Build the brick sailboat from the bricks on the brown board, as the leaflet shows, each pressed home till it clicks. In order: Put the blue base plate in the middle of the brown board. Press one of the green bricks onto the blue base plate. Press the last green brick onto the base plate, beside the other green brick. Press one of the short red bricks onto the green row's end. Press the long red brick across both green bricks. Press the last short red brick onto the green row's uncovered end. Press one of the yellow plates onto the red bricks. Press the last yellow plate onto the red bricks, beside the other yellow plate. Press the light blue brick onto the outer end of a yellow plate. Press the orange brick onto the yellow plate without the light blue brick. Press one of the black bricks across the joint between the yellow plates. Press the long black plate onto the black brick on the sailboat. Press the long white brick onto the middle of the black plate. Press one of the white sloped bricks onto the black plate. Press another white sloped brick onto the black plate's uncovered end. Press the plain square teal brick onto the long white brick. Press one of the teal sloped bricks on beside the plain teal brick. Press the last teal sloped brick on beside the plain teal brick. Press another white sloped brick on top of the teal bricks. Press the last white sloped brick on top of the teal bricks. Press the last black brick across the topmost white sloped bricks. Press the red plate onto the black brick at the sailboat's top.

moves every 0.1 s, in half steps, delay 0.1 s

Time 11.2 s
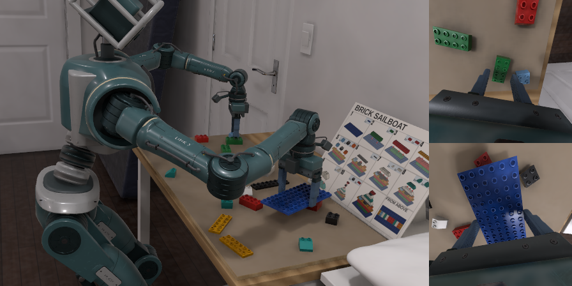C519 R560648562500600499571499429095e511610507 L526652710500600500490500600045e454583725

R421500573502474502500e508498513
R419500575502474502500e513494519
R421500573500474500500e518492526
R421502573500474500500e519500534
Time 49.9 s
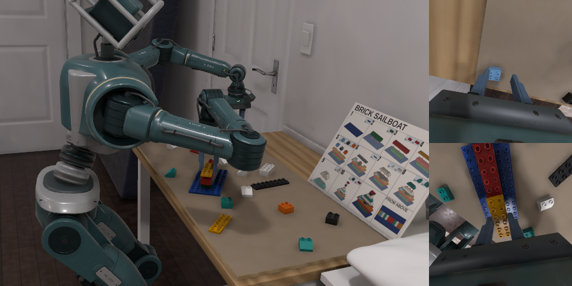C519 R501647602500600499599500488031e523602530 L526651722500600500410500456046e453579725

R500500500502500500500 L505510520
hold
L502500500500500498500
hold
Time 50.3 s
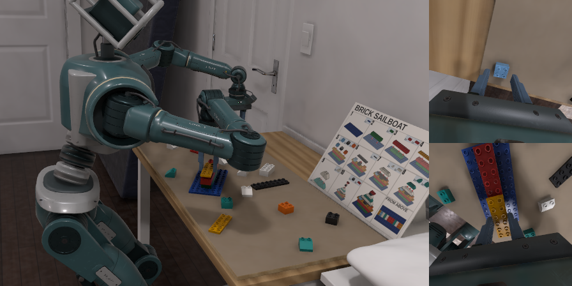C519 R501647602500600500599500487031e523603531 L527652726500600500411500454046e454581725

hold
R500506500
R498510498500502500500
R498512498
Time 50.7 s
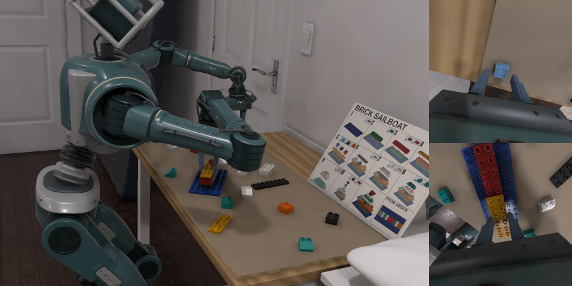C519 R501648602500600500599500487031e523603531 L527652726500600500411500454046e454581725

R500510498
R500506498
R500504498
hold
hold
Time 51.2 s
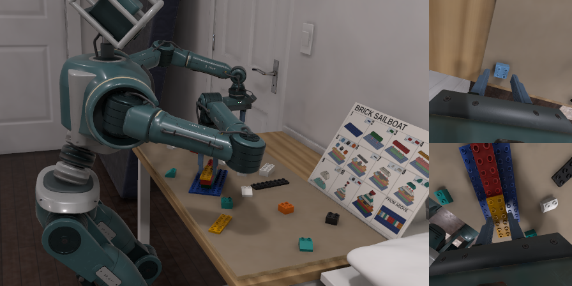C519 R501650602501600500599499486031e522604530 L527652726500600500411500454046e454581725

R500514500
R500524498
R500530498
R500534498
R500532498
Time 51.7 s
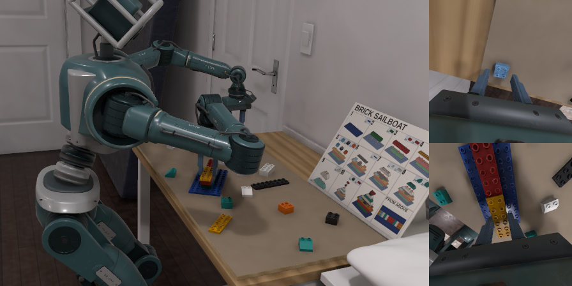C519 R501651602501600500599499486032e522605530 L526652726501600500411500454046e454581725

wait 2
R500520498
R500508498e500498502
R500496498e502490502
R500494498 L500500500
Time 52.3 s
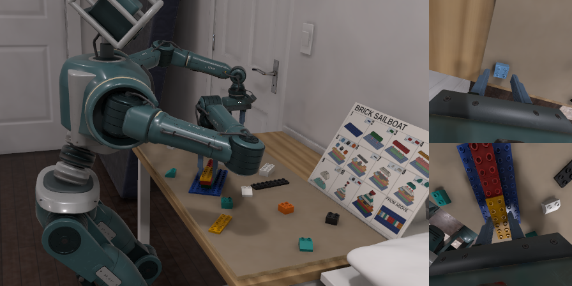C519 R501652602501600500599499486031e522605530 L527653726500600500411500454046e454581725

hold
hold
hold
R500498502502500500515
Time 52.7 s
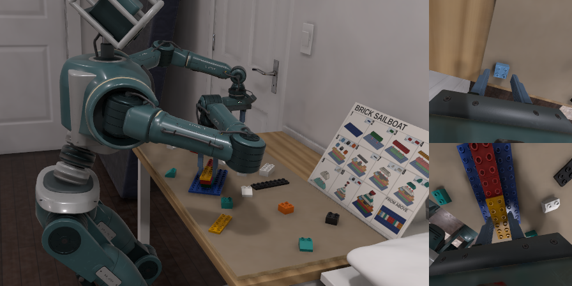C519 R501651602500600499599500486031e522604530 L527652726500600500411500454046e453581725

hold
R500500500500500500500
hold
R500498500
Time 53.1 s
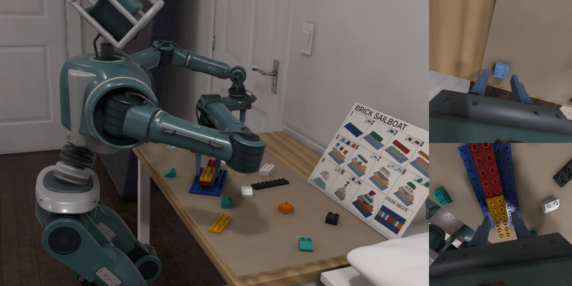C519 R501651602500600500599500486046e522604530 L527652726500600500411500454046e453581725

R500480500
R501460496
R507460477500502500500
R514468454500506500500
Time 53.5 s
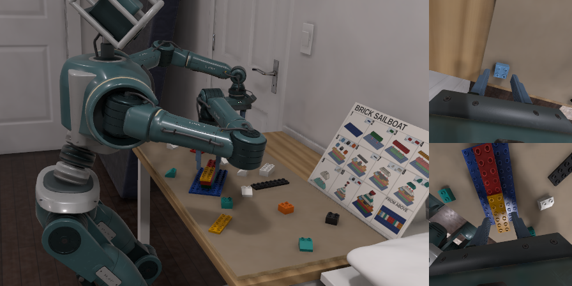C519 R501645601500600500599500486046e523601530 L527653726500600500411500454046e453581725

R519478431500508500500
R521486417500510500500
R521496411500512502500
R518506409500512500500
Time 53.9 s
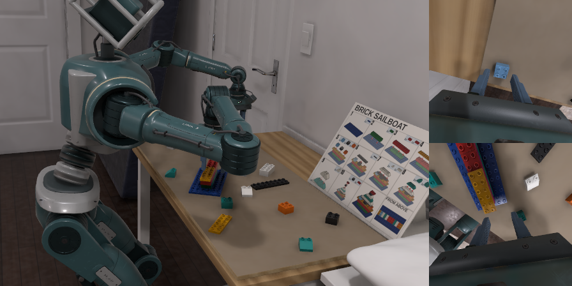C519 R506641585500600500598500479046e518598514 L527652726500600500411500454046e453581725

R516514409500510500500
R514518409498510500500
R512522410498510500500
R510526410500510500500
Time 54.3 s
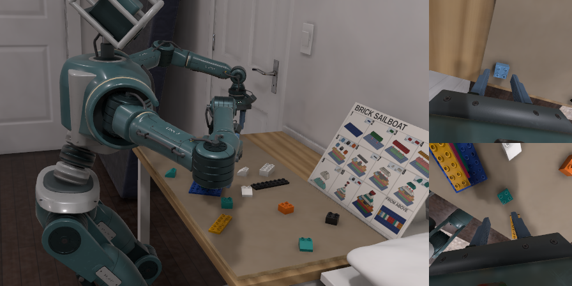C519 R509644565500600500596500471046e503597493 L527653726500600500411500454046e453581725

R507530416500510500500
R507530427500510500500
R505528447
R502524467500504500500
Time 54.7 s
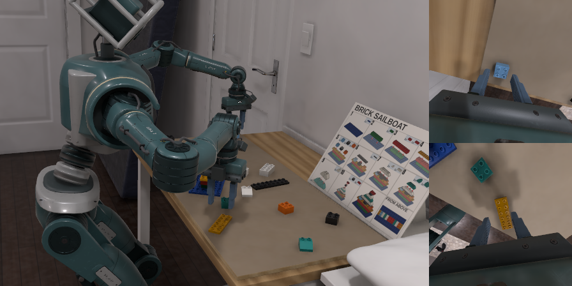C519 R511650548500600501594501465046e484594478 L527652726500600500411500454046e453581725

R500516486
hold
hold
hold
R500524500
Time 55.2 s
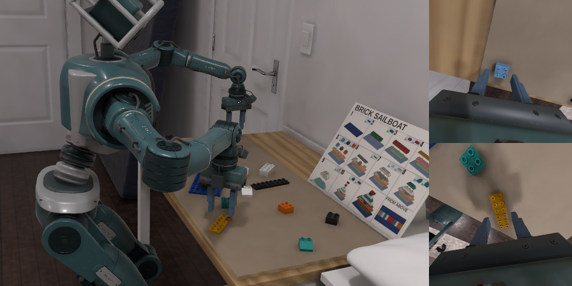C519 R511653545499600501593501464046e480593476 L527653726500600500411500454046e453581725

R500546500500498500493
R500544500
R500526500
R500514500
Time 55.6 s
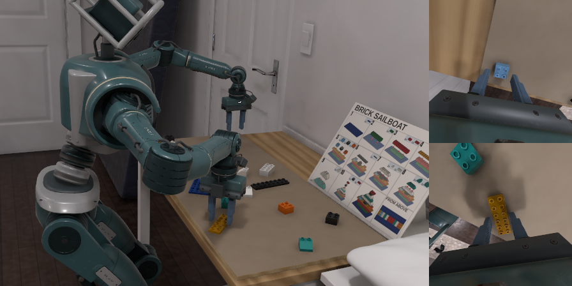C519 R511660545499600500593501464039e481595476 L527653726500600500411500454046e453581725

hold
hold
R500498502500500500482
hold
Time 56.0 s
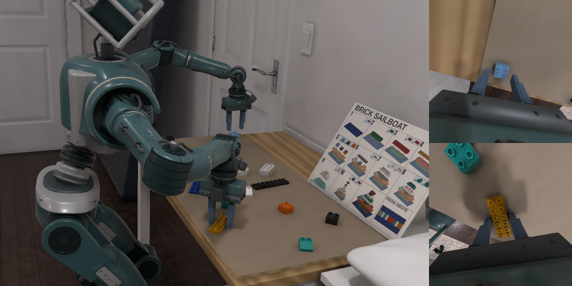C519 R511662545499600500593501464039e481595476 L527652726500600500411500454046e453581725

R500500500
hold
R498494500500500500490
R498466500500500500490
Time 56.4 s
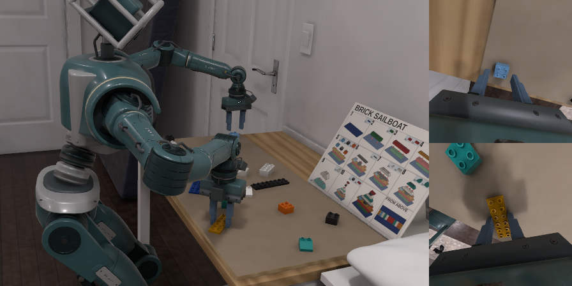C519 R511662545500600500593501464031e481595476 L527652726500600500411500454046e453581725

R501438504
R499438526498496500500
R497452553498494500500e558506531
R496462579500494500500
